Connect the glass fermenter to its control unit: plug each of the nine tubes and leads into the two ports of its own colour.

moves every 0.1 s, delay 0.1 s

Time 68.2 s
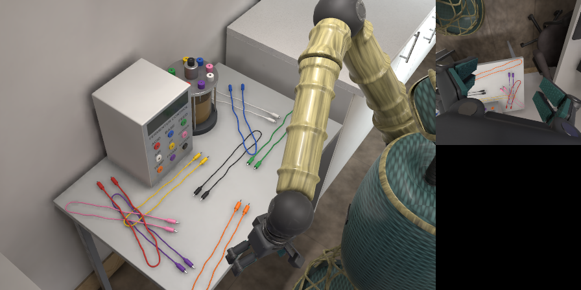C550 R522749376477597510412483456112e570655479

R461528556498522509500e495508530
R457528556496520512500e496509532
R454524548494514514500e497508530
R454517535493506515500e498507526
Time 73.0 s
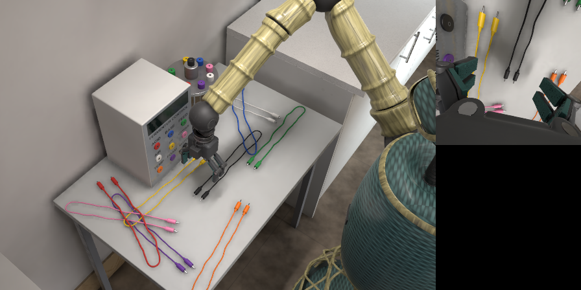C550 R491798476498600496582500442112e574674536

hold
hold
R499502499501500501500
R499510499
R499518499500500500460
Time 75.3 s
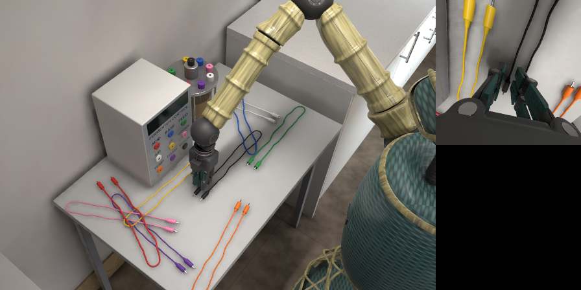C550 R491814475496600497582501443022e566679533

R500507500e496503498
R500506500e496502498
Re498502499
hold
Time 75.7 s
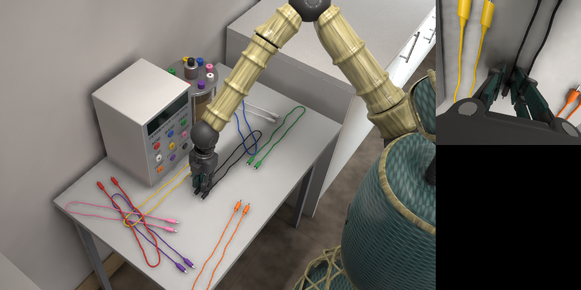C550 R491817475496600497582501443022e564680533

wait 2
R500501499
R500502499
hold
R500503500
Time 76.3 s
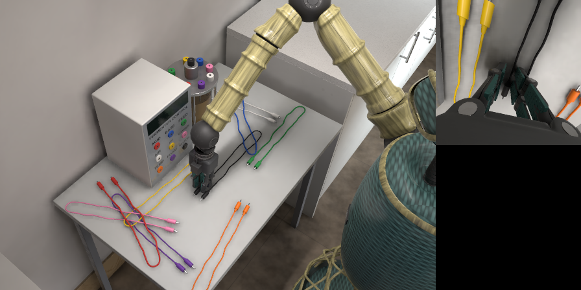C550 R491817475496600497582501443022e564680533

hold
R500503500500500500500
R500502500500500500479
hold
hold
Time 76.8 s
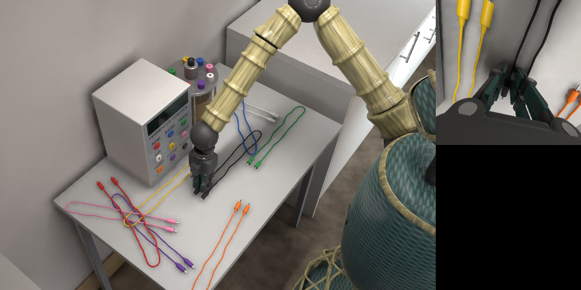C550 R491817475497600497582501443013e564680532

hold
hold
hold
R500489499
R499475499
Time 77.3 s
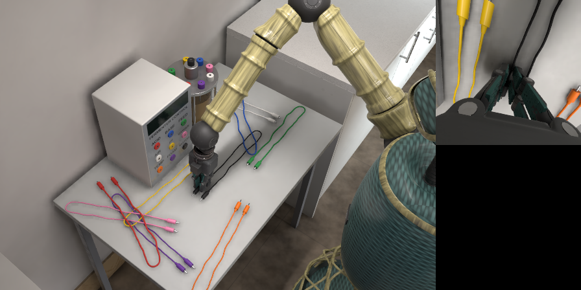C550 R491817475497600497582501443013e564680532

R500458498500502500500e520485505
R499448497501504500500e524481504
R498442494501508499500
R497440490500513499500
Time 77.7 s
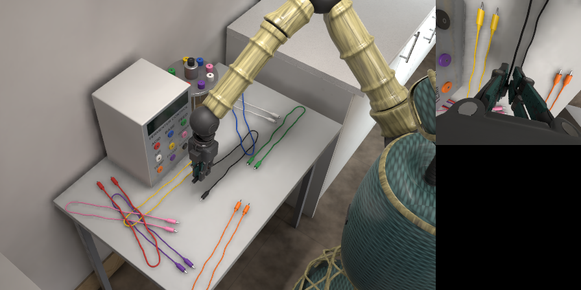C550 R490798474496600498580502439013e572674534

R496439487500516499500
R496439487501518499500e520475482
R496440486501518499500
R496441486500519498500
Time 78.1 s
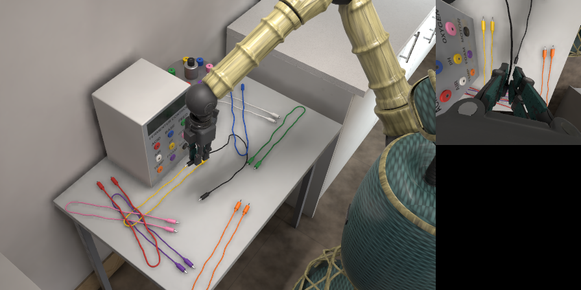C550 R489771469497600499562502422013e582662527

R496440487500520498500
R495440488500519499500e516480477
R497443492500518499500e516484481
R499449498500517499500e516486484
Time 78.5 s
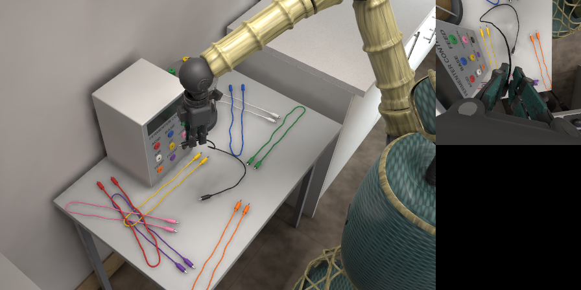C550 R487745464498600500537501407013e590652517

R504459509500514499500e518489493
R508471520500510499500e520492504
R514487533500508500500e522496515
R517502539500508500500e524499521
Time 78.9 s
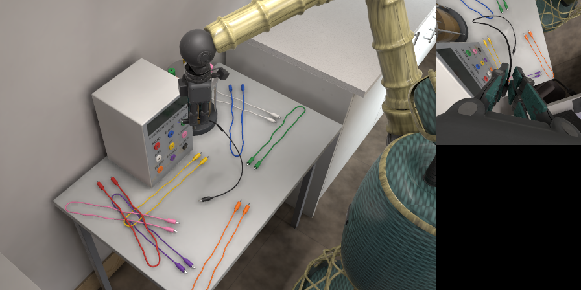C550 R489729470499600500518500402013e598647514

R517518535500509500500e519501518
R514532526500510500500e512501512
R511546515501513501500e503500503
R509556508501516501500
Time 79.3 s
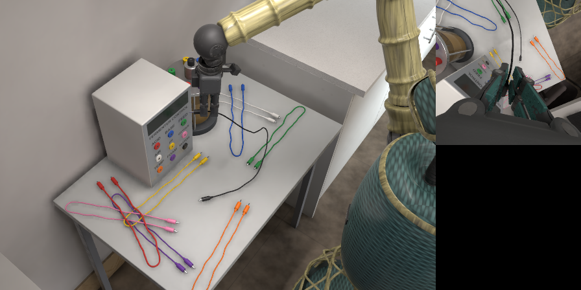C550 R496739483498600500503500400013e606647521

R508560504500518501500
R507561501500519501500
R507561501501519502500e480500481
R506560501501519502500
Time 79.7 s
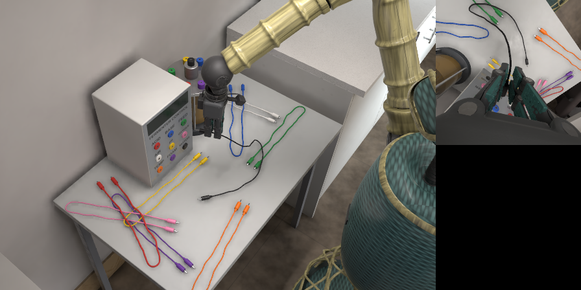C550 R500766485497600501476500403013e602647517

R503560502500519502500
R500558504500518501500
R497552507501516501500
R492543510501514501500e469513484
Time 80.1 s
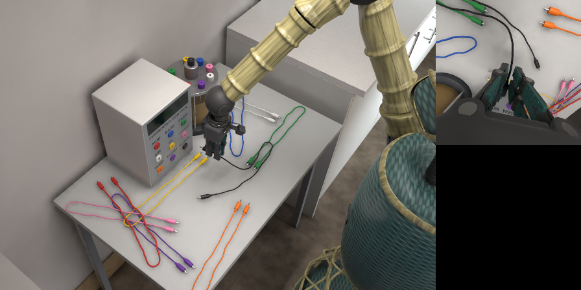C550 R501792486496600503450500413013e589649507

R484528514501509501500e474515497
R478515518500505501500
R480505516
R486501511
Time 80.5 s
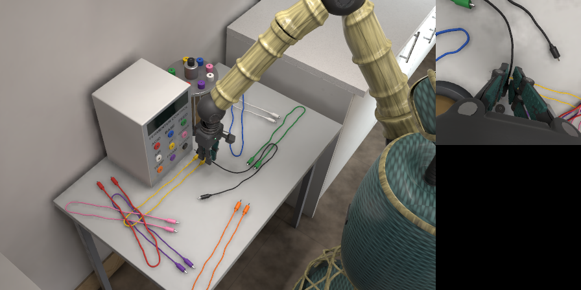C550 R494803493495600503440500420013e577655505

R491499506
R494499503
hold
hold
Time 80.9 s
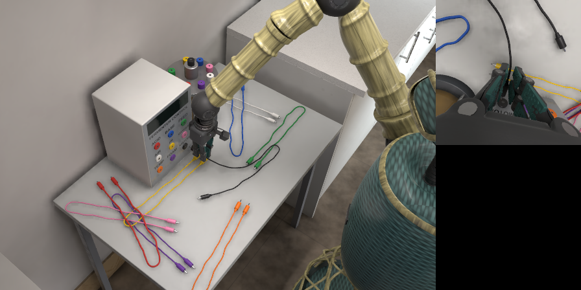C550 R490803496495600504440500420013e574658507

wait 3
R499500499
R498500498500499500500
R497500497
R496500498
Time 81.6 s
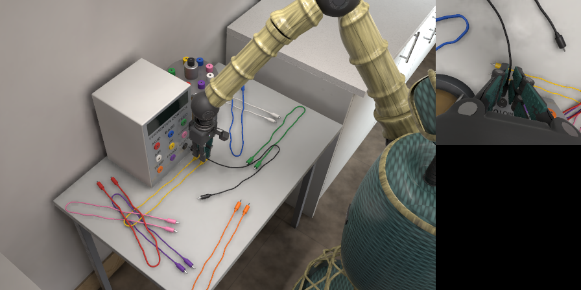C550 R490803495495600504440500420013e574658507

R496500500
R496500502
R496500503
R496500503501500501500
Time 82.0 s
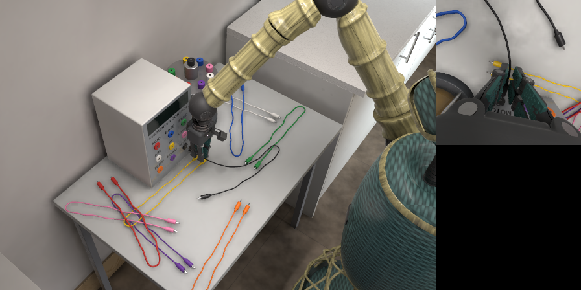C550 R488803495495600504441500420013e573659507

R496500503
R496499502501500501500
R497499502501500501500
hold
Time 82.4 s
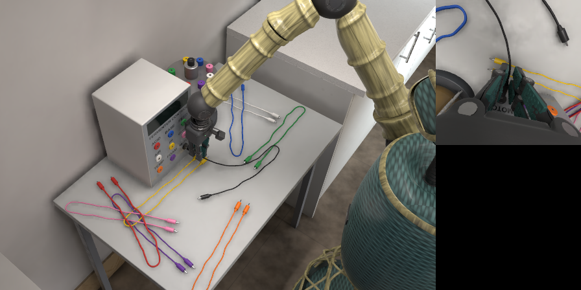C550 R486803497494600505440500420013e572659506

hold
hold
R498499502501500501500
R496499503
R495499504
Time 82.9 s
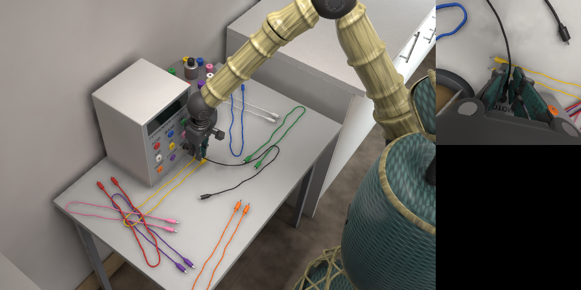C550 R486803497494600505441500419013e572659506

R494499504
R493499505
R491499506501500502500
R492499506
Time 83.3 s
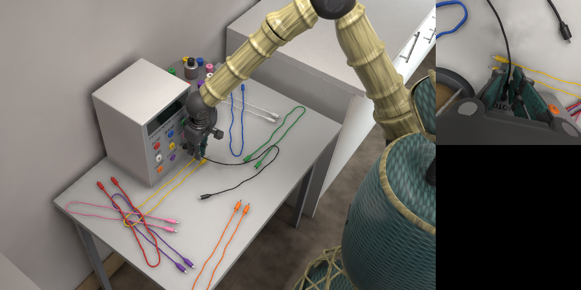C550 R485803498494600505441500419013e571660507

R492499506
R491500506
hold
hold
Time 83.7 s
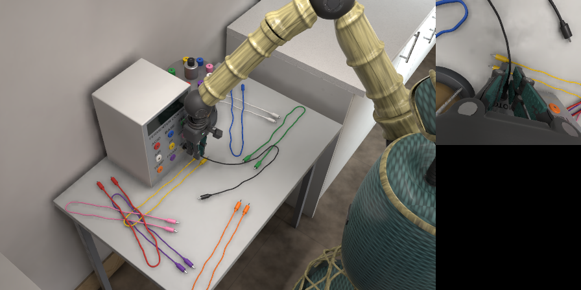C550 R485803498495600504441500419013e571660508

R495500504
R498500501
R500500500
R501500499501500501514
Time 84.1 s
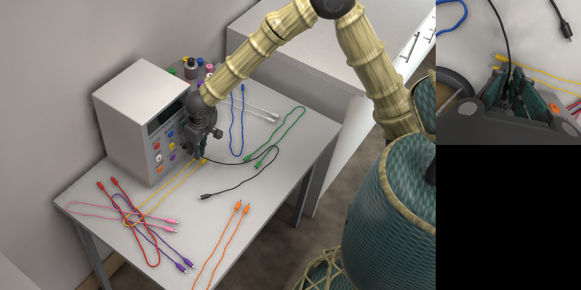C550 R485803498493600505441500419013e571660507

R502499499
R501499499
hold
hold
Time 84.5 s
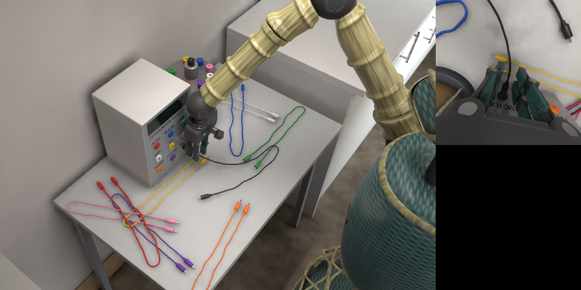C550 R485803498493600506441500419027e572659506

hold
hold
R503489497
R507478494e516489501
R511468490500498500500
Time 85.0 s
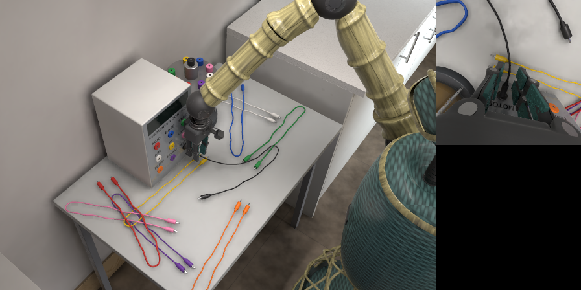C550 R485802497493600506441500419027e573658505

R513465487500495499540
R513471481499488499500
R512482474499479498500
R512495468499471497500
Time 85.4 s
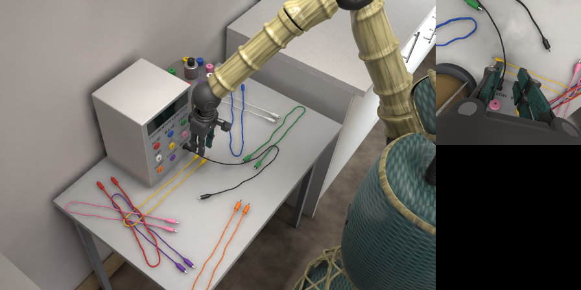C550 R490788491492600505449500414041e584652506

R512503463499465497500e497509521
R512508463499464497500e491513520
R512512465500465497500e486515516
R510519469500470497500e481516509
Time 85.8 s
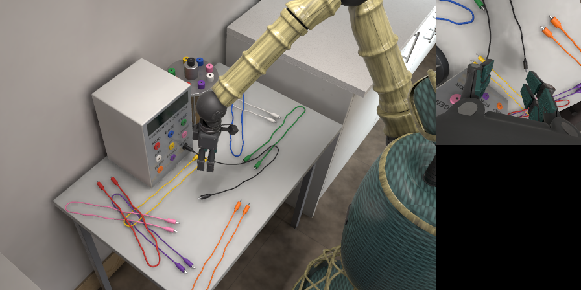C550 R496788476496600501495501400067e583654513

R507524475500476497500
R504532485500485498500
R502536494500494499500
R501530498499498500500
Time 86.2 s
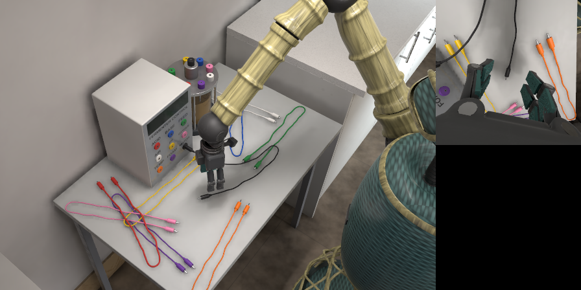C550 R499798466499600501532501405067e574661514

R500519500
R501510500
R500505500e497502500
Re498501501
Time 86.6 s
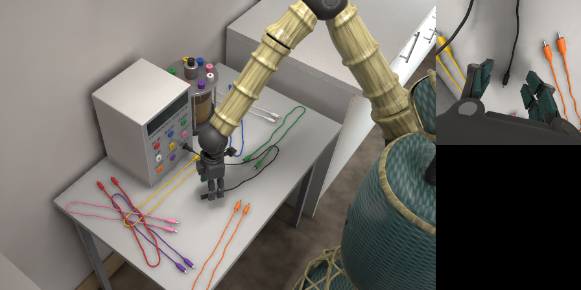C550 R499808465500600500533500406067e569664512

R500500500
hold
hold
R500503500500500500460
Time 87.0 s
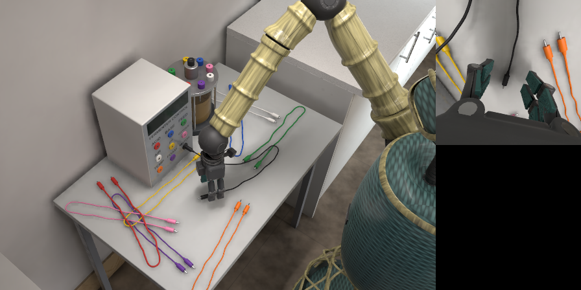C550 R499809465500600500533500406067e568664512

R500507500500500500460
R500509500501500500460
R500509500
R500510500500499500500
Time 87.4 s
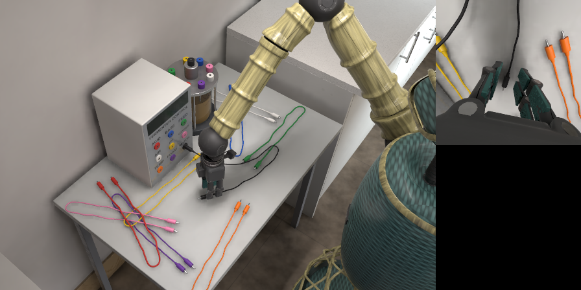C550 R499811465500600500533501406025e566665511

R500511500
R500511500e494506500
R500509499e495505500
R500506500
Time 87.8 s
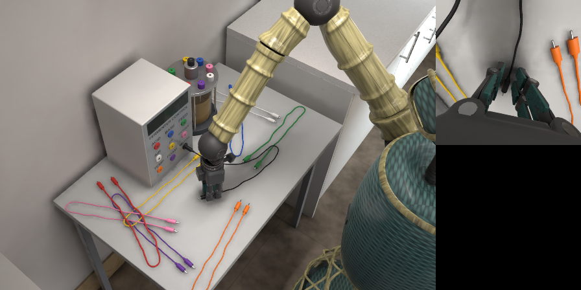C550 R499816465500600500534500406026e564667511

R500503500
hold
R500501500500500500475
R500501500
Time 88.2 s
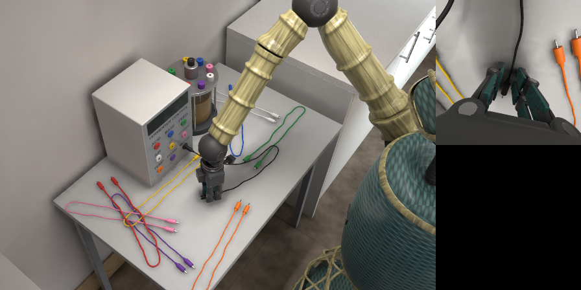C550 R499818465500600500534501406026e563668510

hold
hold
hold
hold
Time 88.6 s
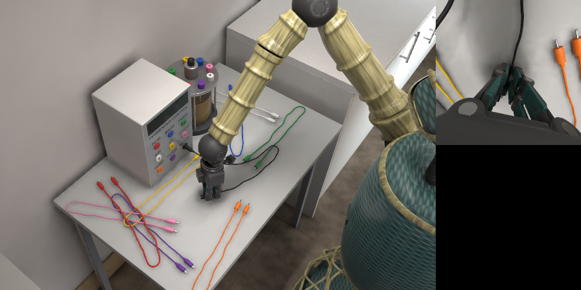C550 R499818465500600500534501406012e563668510

R500489500
R500476500500501500500
R504465504501504498500
R509461511502507495500e525485512
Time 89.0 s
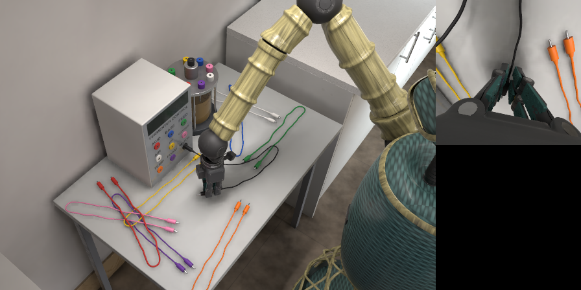C550 R499811465500600501533501406012e566666511

R518464523503514490500e525488517
R525468533503521485500e523491517
R526468538502525482500
R523468539500527481500
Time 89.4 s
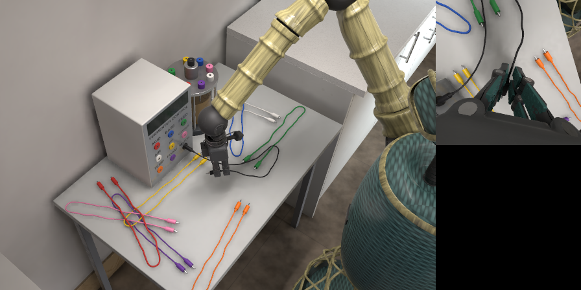C550 R508795476516599502509501400012e577660517

R519466540499528481500
R514465540497527481500
R508462539495527482500e516506528
R503461539494528483500e515508529
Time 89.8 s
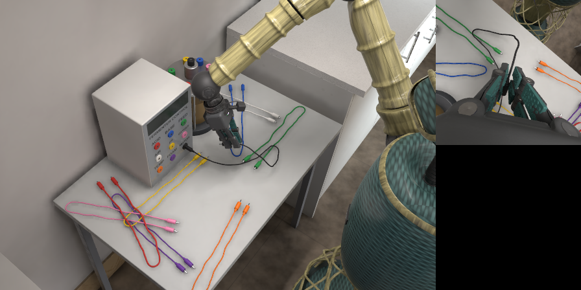C550 R515780493540591487468500405012e586659527

R498460539492528484500
R494460538491527485500
R491461538489527485500
R488462538487527486500
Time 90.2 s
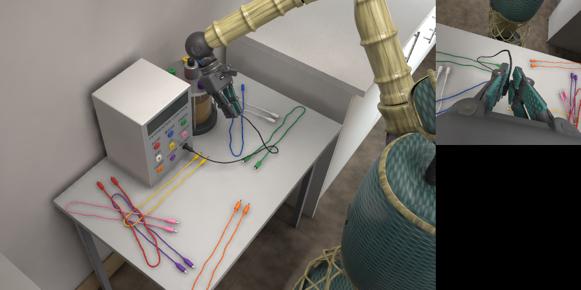C550 R514763510547577458433500426012e593662538

R485463538485527488500
R483464538484527489500
R480465537482527490500e511521532
R477467537481527492500e513522532
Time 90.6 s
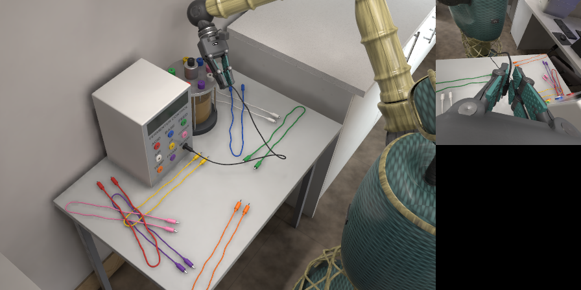C550 R508746526534557425409501459012e598668550

R474469537480528495500
R472471536479529497500
R469473536479528499500
R468477536479528501500
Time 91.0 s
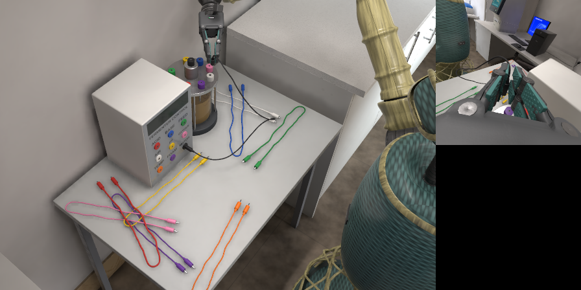C550 R496733542502530405400500498012e604677562

R471484532481525503500
R476491528484521504500
R482505519489516503500
R488518511493511502500
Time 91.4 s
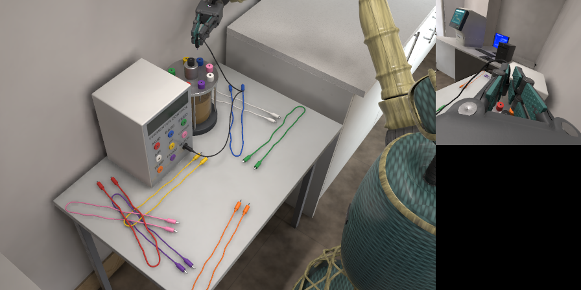C550 R485727555469505405405499531012e610686572

R494521505
R498518502
R500512499
R500506499
